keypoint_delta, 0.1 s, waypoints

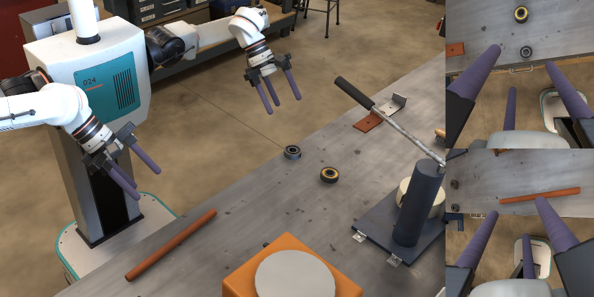R -191 704 749, 61 77 -17, -13 -11 -99, 75. L 164 721 1102, 43 80 -42, -71 0 -71, 89. Camera 865, -1 63 78, 100 1 0

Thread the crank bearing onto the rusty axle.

R535521504474522465453510480 L498515456487524529484514532
